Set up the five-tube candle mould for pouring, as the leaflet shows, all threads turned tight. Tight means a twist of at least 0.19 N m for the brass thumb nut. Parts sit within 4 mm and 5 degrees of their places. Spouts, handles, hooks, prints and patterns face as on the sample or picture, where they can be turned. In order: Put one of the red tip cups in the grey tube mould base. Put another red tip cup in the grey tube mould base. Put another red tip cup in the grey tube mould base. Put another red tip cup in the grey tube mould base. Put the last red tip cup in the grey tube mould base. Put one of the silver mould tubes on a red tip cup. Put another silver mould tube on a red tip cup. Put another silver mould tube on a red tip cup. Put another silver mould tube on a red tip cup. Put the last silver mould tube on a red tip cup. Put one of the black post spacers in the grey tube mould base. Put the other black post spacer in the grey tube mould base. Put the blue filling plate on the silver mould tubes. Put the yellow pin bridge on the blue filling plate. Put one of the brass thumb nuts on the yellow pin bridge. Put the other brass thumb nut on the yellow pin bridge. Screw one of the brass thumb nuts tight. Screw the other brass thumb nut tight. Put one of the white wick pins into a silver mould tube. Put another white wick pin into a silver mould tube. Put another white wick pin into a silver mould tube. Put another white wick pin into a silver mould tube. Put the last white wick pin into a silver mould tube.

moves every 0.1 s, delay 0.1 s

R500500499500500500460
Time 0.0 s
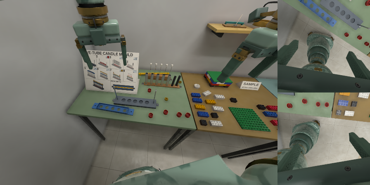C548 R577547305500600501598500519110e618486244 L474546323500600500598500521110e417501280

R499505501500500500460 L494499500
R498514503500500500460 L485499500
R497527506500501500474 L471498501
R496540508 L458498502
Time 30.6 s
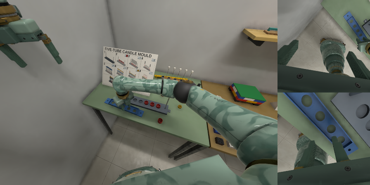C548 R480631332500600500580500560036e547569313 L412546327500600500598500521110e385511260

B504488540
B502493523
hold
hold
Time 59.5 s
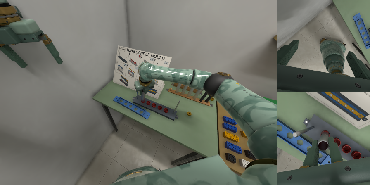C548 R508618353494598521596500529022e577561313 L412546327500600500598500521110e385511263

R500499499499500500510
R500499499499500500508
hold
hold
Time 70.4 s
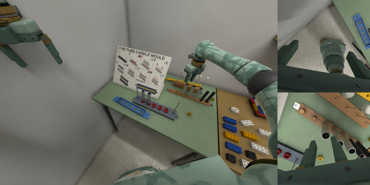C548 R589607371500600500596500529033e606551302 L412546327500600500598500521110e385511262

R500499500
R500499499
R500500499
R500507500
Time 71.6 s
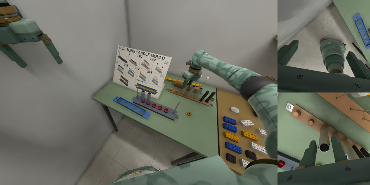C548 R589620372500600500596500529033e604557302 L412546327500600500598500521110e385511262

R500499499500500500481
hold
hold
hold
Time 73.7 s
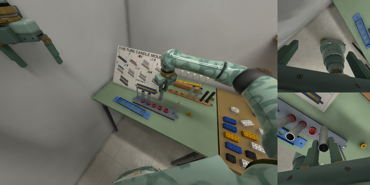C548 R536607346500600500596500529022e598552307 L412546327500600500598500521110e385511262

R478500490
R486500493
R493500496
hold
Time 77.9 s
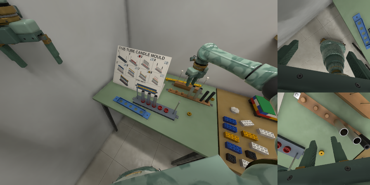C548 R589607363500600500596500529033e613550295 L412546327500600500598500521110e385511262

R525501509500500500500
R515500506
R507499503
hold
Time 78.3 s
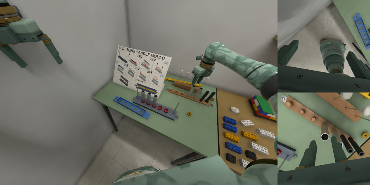C548 R599607367499600499596501529033e613551296 L412546327500600500598500521110e385511262

hold
R500500499
R500501499
R500507499
R499515499
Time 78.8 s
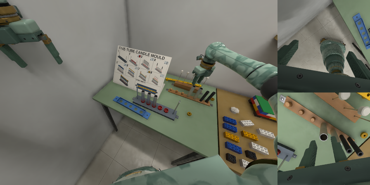C548 R600608367500600500596500529033e613551296 L412546327500600500598500521110e385511262

R499522499
R500524499
R500520499
R500513499
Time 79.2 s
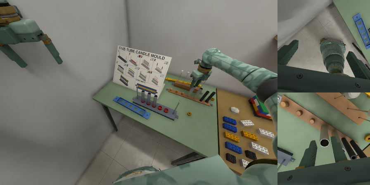C548 R600616366500600500596500529033e612554296 L412546327500600500598500521110e385511262

R500506499
hold
hold
R500500499500500500481
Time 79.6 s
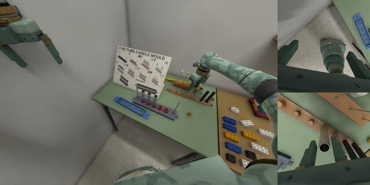C548 R600620366500600500596500529033e612556296 L412546327500600500598500521110e385511262

hold
hold
hold
R500498500500500500491
R500491500
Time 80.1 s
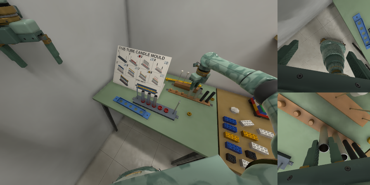C548 R600620366500600500596500529022e612556296 L412546327500600500598500521110e385511262

R499482499
R494472497
R486467493
R472476487
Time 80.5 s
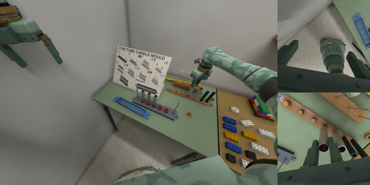C548 R598611366500600500596500528022e613553295 L412546327500600500598500521110e385511262

R460490481500500500500
R454498478
R453500477500500500500
R452500477
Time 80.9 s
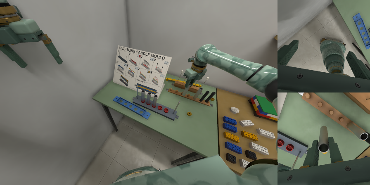C548 R581607358500600500596500528022e615551294 L412546327500600500598500521110e385511262

R452500477
R452500477
R452501478
R453501478
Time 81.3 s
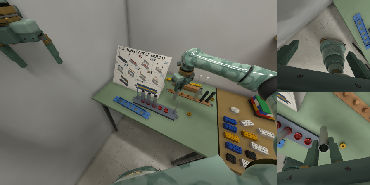C548 R558607347500600500596500528022e610552298 L412546327500600500598500521110e385511262

R455501479
R461501482501500501500
R468500485
R478500489500500500500
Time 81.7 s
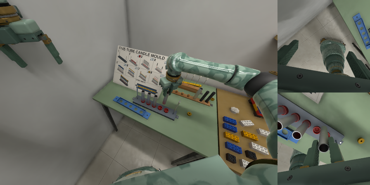C548 R542608340500600500596500528022e605552302 L412546327500600500598500521110e385511262

R486500493
R493500496
hold
hold
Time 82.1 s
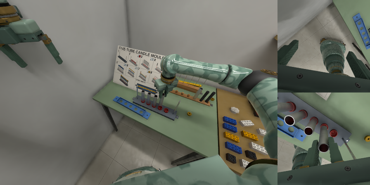C548 R537608337500600500596500528022e601553305 L412546327500600500598500521110e385511262

hold
R501506499
R502513497499500500500
R502516497
R501514499
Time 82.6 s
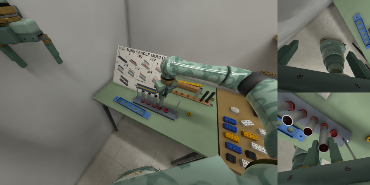C548 R537611337500600499596500528022e601554304 L412546327500600500598500521110e385511262

R500513499
R500512499
R500512499
R500512500
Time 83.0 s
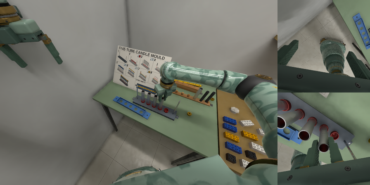C548 R537617337500600499596500528022e601558304 L412546327500600500598500521110e385511262

R500509499
hold
hold
hold
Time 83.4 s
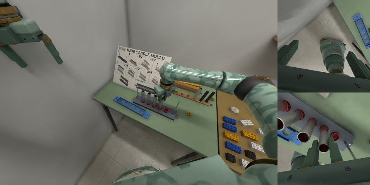C548 R537618337500600500596500528022e601558304 L412546327500600500598500521110e385511263

R500506499
R500503499
R500501499
R500500498499500500510
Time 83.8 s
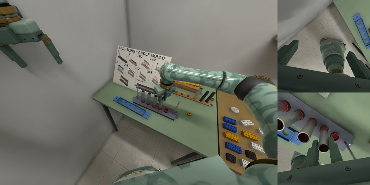C548 R537618337500600500596500528022e601558304 L412546327500600500598500521110e385511262

R500499498499500500508
R500499499
hold
R500498500
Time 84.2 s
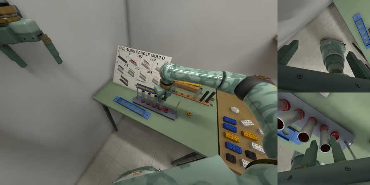C548 R537618337500600499596500528030e601558304 L412546327500600500598500521110e385511262

R500490500
R502481500
R512475503
R524474508500500500503
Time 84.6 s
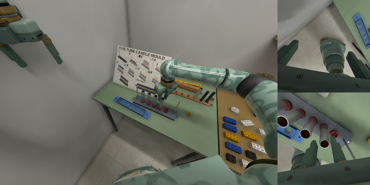C548 R538612337500600499596500528030e601555304 L412546327500600500598500521110e385511262

R537482513
R547493516
R552500517
R553500517
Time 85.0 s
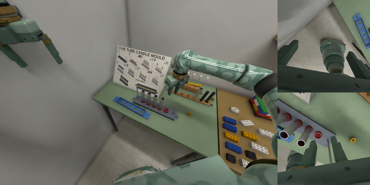C548 R558606344500600499596500528033e612550297 L412546327500600500598500521110e385511262

R553500517
R552500517
R552500517501500500500
R551501517
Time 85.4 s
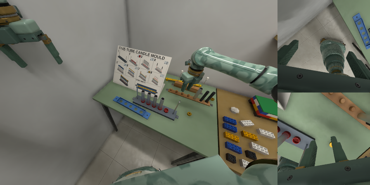C548 R581606351500600499596500529033e619549290 L412546327500600500598500521110e385511262

R551501516500500500500
R550501516
R543501514
R535501512
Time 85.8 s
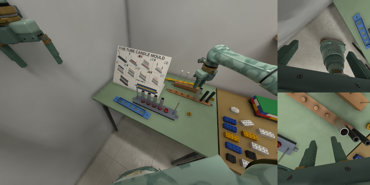C548 R602607358499600499596501529033e620549289 L412546327500600500598500521110e385511262

R525501508
R516501505
R508500502
hold
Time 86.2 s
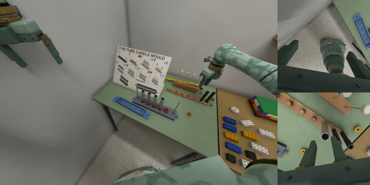C548 R609608361500600500596500529033e619550289 L412546327500600500598500521110e385511262

hold
hold
R500507500
R500515500
R500522500
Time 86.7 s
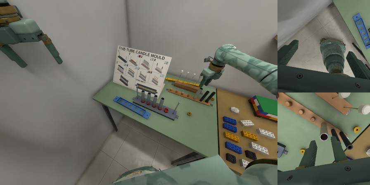C548 R610609361500600500596500529033e619550290 L412546327500600500598500521110e385511262

R500524500
R500520499
R500513499
R500506500
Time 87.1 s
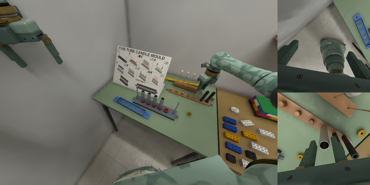C548 R610618361500600500596500529033e618554290 L412546327500600500598500521110e385511262

hold
hold
R500499499500500500481
hold
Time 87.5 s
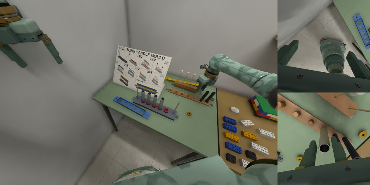C548 R610620361500600500596500529033e618554290 L412546327500600500598500521110e385511262

hold
hold
R500498500500500500491
R500491500
R499482499
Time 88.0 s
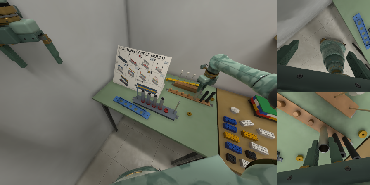C548 R610619361500600500596500529022e618554290 L412546327500600500598500521110e385511262

R494472497
R486467493
R471477487
R459490481500500500500
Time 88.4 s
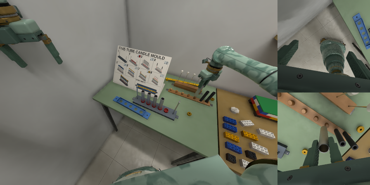C548 R605608359500600500596500528022e620551289 L412546327500600500598500521110e385511262

R453498478
R453499477
R452500477
R452500478
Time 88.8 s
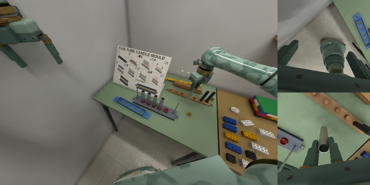C548 R583607349500600500596499528022e621550287 L412546327500600500598500521110e385511262

R452501478
R452501478
R453501478501500500500
R454501479
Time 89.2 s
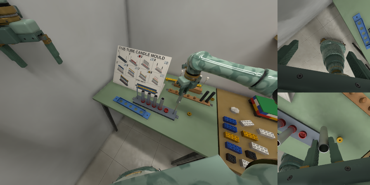C548 R565607341500600500596500528022e618551291 L412546327500600500598500521110e385511262

R461501482
R468501485
R477501489
R485500492
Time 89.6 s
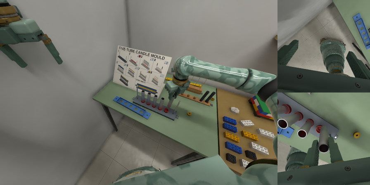C548 R549608333501600500596499528022e612552296 L412546327500600500598500521110e385511262

hold
hold
R500499500
hold
R500501499
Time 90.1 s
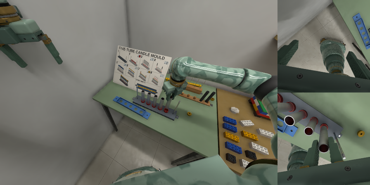C548 R547608332500600500596500528022e610553298 L412546327500600500598500521110e385511262

R501507498499500500500
R501513497
R501515498
R501514499
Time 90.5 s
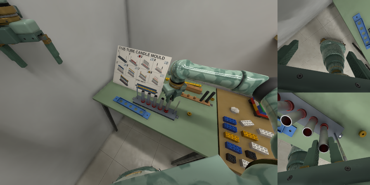C548 R547612331500600499596500528022e610554298 L412546327500600500598500521110e385511262

R500513499
R500512499
R500512499
R500512500
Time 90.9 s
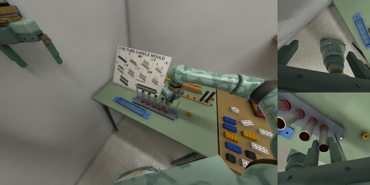C548 R547617331500600499596500528022e610557297 L412546327500600500598500521110e385511262

R500509499
hold
R500509499
hold
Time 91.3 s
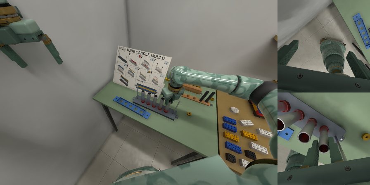C548 R547618332500600500596500528022e610558297 L412546327500600500598500521110e385511263

hold
R500506498
R500503498
R500501498
R500500498499500500510
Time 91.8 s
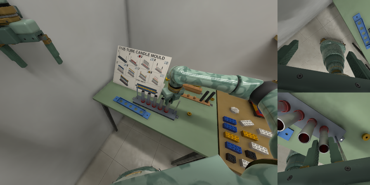C548 R547618332500600500596500528022e610558297 L412546327500600500598500521110e385511262

R500499498499500500508
hold
R500499500
R500498500
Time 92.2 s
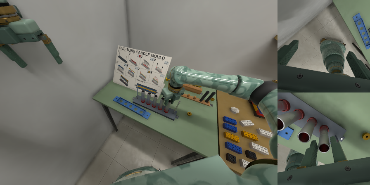C548 R547618331500600499596500528030e610557297 L412546327500600500598500521110e385511262

R500490500
R502482501
R511475503500499500500
R523474507500497500500
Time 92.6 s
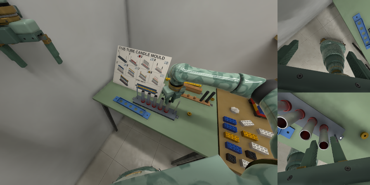C548 R548613332500600499596500528030e611554297 L412546327500600500598500521110e385511262

R538484512499496500500
R548496515499495500500
R552502516500495500500
R553502516500495500500
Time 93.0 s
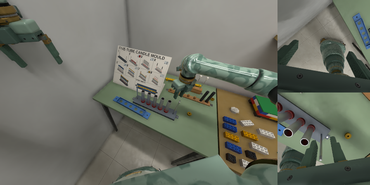C548 R562607336500600499594500534030e618551291 L412546327500600500598500521110e385511262

R552501516500495500500
R552501516500494500500
R552502516500494500500
R552502517501495500500
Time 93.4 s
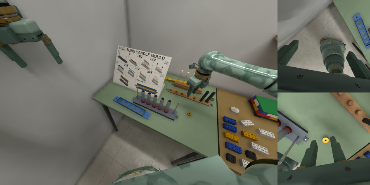C548 R585608343500600499591501541030e624549284 L412546327500600500598500521110e385511262

R551502516501495500500
R549501515500495500500
R543501514500495500500
R535502512501496499500
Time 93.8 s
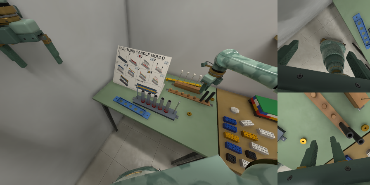C548 R607609351499600499588501548030e625549281 L412546327500600500598500521110e385511262

R525501508501497499500
R515500505
R507500502
hold
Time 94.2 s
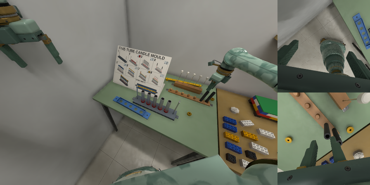C548 R619609354500600500585500552030e624550283 L412546327500600500598500521110e385511262

hold
hold
R501507501
R502515502
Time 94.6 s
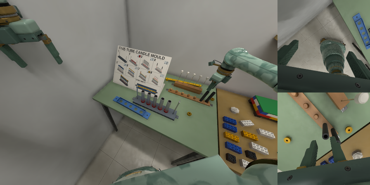C548 R619610355500600500585500552030e624550283 L412546327500600500598500521110e385511262

R502522502
R501524501
R500520500
R500513499
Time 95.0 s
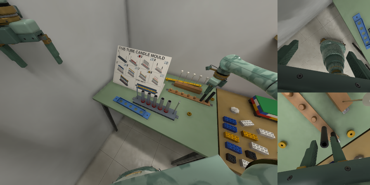C548 R620619356500600500585500552030e623553284 L412546327500600500598500521110e385511262

R499506500
R500502500500499500500
hold
R500499499500500500483
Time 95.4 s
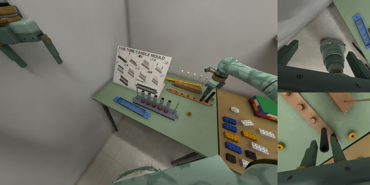C548 R620622356500600500585500553030e622554285 L412546327500600500598500521110e385511262

hold
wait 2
R500498500
R500491500
R499481500
